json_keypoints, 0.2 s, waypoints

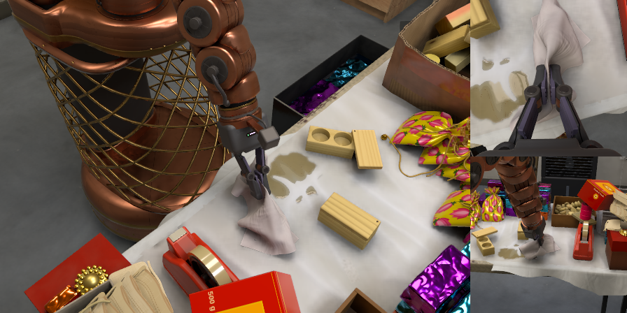R 630 -259 805, 46 -20 -86, -38 -92 1, 2. Camera 864 -621 1413, -39 50 -77, 79 62 0
{"arm": {"points": [575.0, -235.0, 908.6, 634.7, -248.5, 804.7, 626.1, -269.2, 804.9]}}

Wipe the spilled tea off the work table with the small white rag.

{"arm": {"points": [550.5, -226.1, 882.9, 610.3, -234.2, 778.7, 604.4, -253.3, 778.7]}}
